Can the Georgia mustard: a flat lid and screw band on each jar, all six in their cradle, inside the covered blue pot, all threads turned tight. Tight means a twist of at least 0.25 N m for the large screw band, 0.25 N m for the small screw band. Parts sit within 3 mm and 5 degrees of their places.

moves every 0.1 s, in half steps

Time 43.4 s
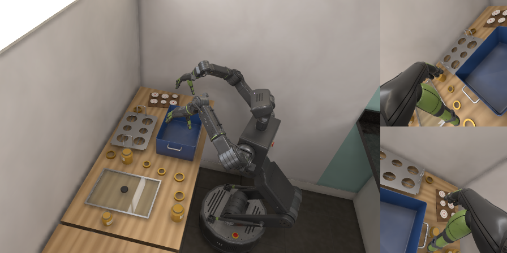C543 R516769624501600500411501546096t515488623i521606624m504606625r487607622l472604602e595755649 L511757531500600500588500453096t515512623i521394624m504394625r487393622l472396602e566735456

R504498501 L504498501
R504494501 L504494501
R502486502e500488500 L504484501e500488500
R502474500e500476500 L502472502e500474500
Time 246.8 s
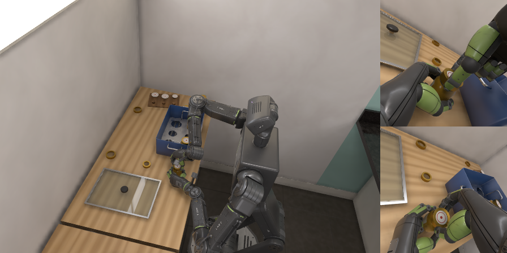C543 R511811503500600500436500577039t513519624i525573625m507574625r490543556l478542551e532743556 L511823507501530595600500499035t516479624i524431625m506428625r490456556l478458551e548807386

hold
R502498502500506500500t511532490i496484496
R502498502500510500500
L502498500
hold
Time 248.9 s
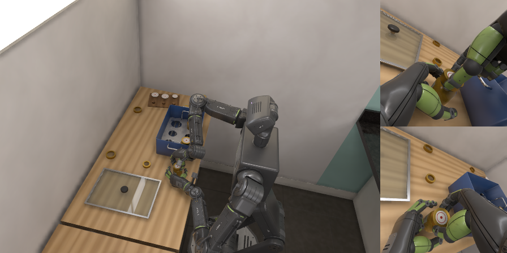C543 R511811503499600500428500570039t517520624i523574626m506574625r490543556l478542551e533742558 L511823506500530595600500500076t515499624i524408625m507408625r490461566l478461559e548808386

Lr500498503
hold
hold
R502482502e502472498 L501496487
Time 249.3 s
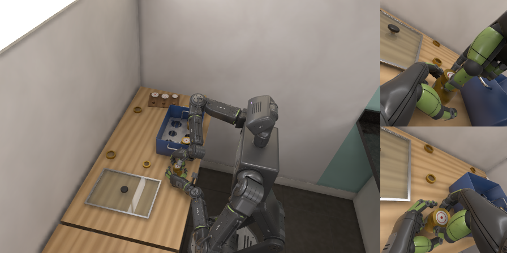C543 R511811503499600500428500569039t516520624i523574626m506574625r490543556l478542551e533743558 L511823506500530595600500500076t515499624i524408625m507408625r490459568l478461559e548808386

R502464502e505448493 L503492473r500499500
R501440504500502500500e510434498 L504490458r500500499
R502424508e518426507 L504490448r500500498
R497408527500508500500e529418521 L503486446e531480455
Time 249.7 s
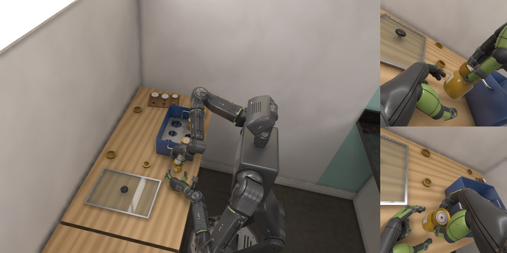C543 R511800504499600499429500570039t516520624i523574626m506574625r490543556l478542551e535729558 L511821498500530595600500500076t515499624i524408625m507408625r490459567l478461559e550804379

R496408550500514500500e544414534 L502490453r500501499
R495420575500516500500e554432552 L503492467
R492440591500518498500e557462568 L502492479
R489462604500518498500e554492575 L502496489
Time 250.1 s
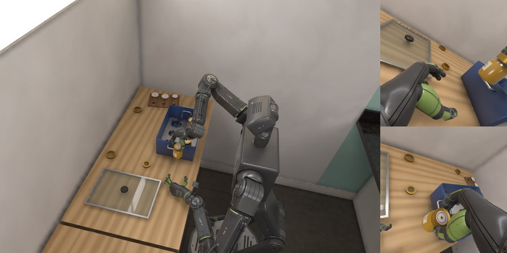C543 R510784518500600499437500578039t516520624i523574626m506574625r490543556l478542551e546715569 L511820490500530595600500500076t515499624i524408625m507408625r490460567l478461559e555800372

R486474609500518500500e554502573
R488486611500520500500t501530491m500485495e555508568
R488496611500520500500e554514562
R488502611502518500500e550520555 L502498500
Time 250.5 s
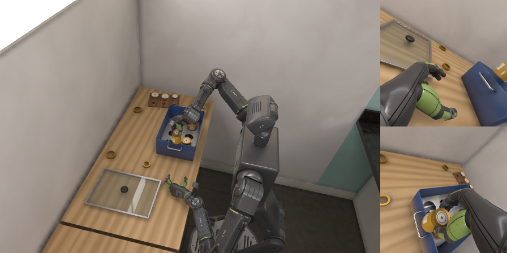C543 R506781541500600499449501586039t515520624i523574626m507574625r490543556l478542551e558717584 L511820490500530595600500500076t515499624i524408625m507408625r490460566l478461559e555800371

R488502609502518500500e549520549
R488504609502520500500e545522542
R488504609500520502500e542522536
R489504604500516502500e539518531
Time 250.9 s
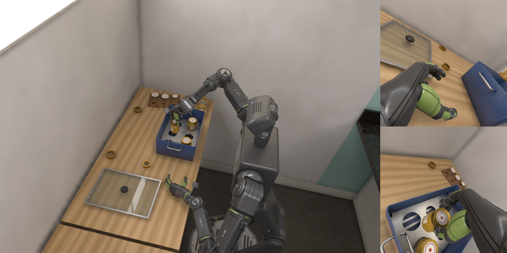C543 R503782565500600499461501592039t515520624i523574626m507574625r490543556l478542551e568722594 L511820490500530595600500500076t515499624i524408625m507408625r490460566l478461559e555800371

R490504598500514500500
R492510579502510500500
R494522558502506500500
R496542531
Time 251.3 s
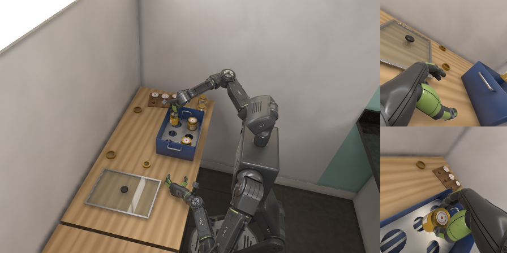C543 R501786583501600499468501595039t515520624i523574626m507574625r490543556l478542551e574726599 L511819490500530595600500500076t515499624i524408625m507408625r490460566l478461559e555800371

R500560510
R502562500
R502556498
R502544498500500502500
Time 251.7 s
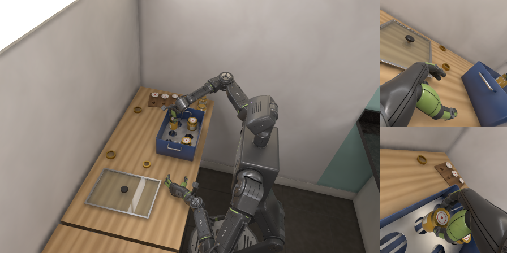C543 R501799585501600499469501595039t515520624i523574626m507574625r490543556l478542551e572732599 L511820490500530595600500500076t515499624i524408625m507408625r490460566l478461559e555800371

R502532498
R502516498
hold
hold
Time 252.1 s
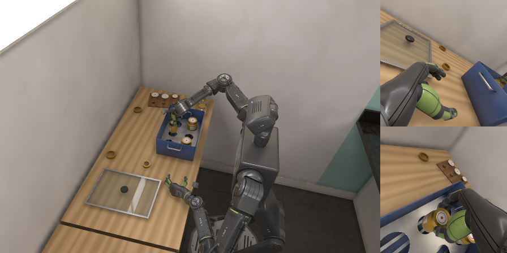C543 R501804585500600499469501595039t515520624i523574626m507574625r490543556l478542551e572734599 L511819490500530595600500500076t515499624i524408625m507408625r490460566l478461559e555800371

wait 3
R504496497 L501498496
hold
R502496498
hold
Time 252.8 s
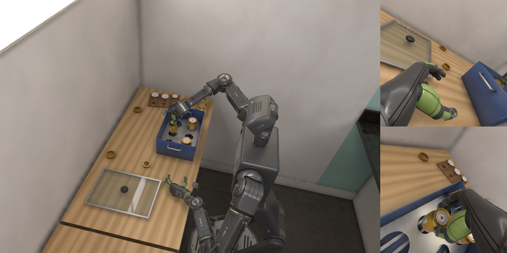C543 R501804584500600499469501595039t515520624i523574626m507574625r490543556l478542551e572734599 L511819489500530595600500500076t515499624i524408625m507408625r490460566l478461559e555800371

R502496498
hold
hold
R501510496
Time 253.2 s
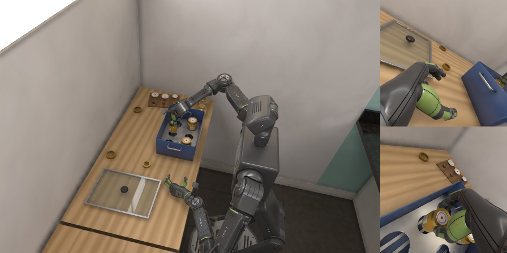C543 R501804584500600499469501595039t515520624i523574626m507574625r490543556l478542551e572734599 L511819489500530595600500500076t515499624i524408625m507408625r490460566l478461559e555800371

R503526493
R503534495
R502536498
R502532500
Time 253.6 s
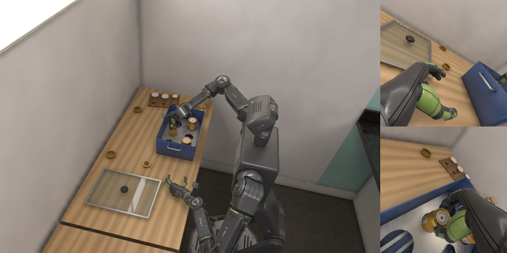C543 R501812584501600499469501595039t515520624i523574626m507574625r490543556l478542551e570737599 L511819489500530595600500500076t515499624i524408625m507408625r490460566l478461559e555800371

R504530499
R502520500
R502514498
hold
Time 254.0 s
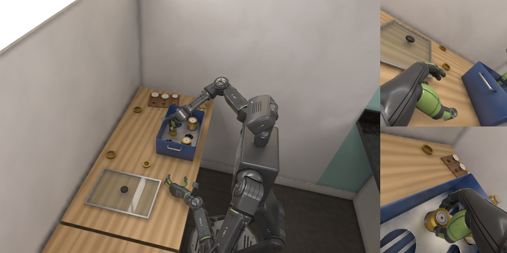C543 R501817584500600499469501595039t515520624i523574626m507574625r490543556l478542551e569739599 L511819489500530595600500500076t515499624i524408625m507408625r490460566l478461559e555800371

R502500498
hold
hold
Rt502523494i499489497m499488496
Rt501508499i500496499m500496499
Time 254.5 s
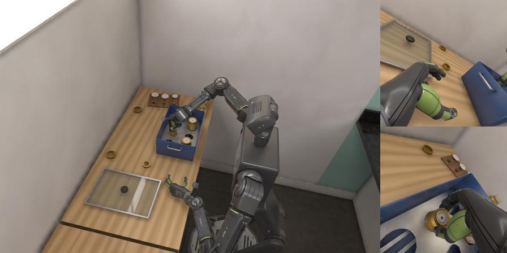C543 R501817584500600499469501595039t515520624i523574625m506574625r490543556l478542551e569740599 L511819489500530595600500500076t515499624i524408625m507408625r490460566l478461559e555800371

Rt500499500i500501500m500501500
Rt500497500i500503500m501503500
Rt500496500i499505500m500505500
Rt500488500i500513500m500513500r500498503l500498504
